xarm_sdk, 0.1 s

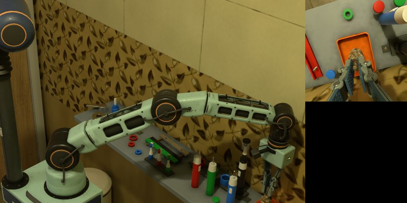R 473 -504 120, 0 1 -100, 11 99 1, 11. Base. Camera -740 -1078 1181, 64 58 -50, 69 -73 3
arm.set_servo_cartesian([472.6, -503.7, 119.5, 179.5, 0.0, 173.6])
arm.set_gripper_position(65)
base.move(0.0, 0.0, 0.0)

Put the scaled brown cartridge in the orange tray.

arm.set_servo_cartesian([472.6, -503.7, 113.5, 179.5, 0.0, 173.5])
arm.set_gripper_position(0)
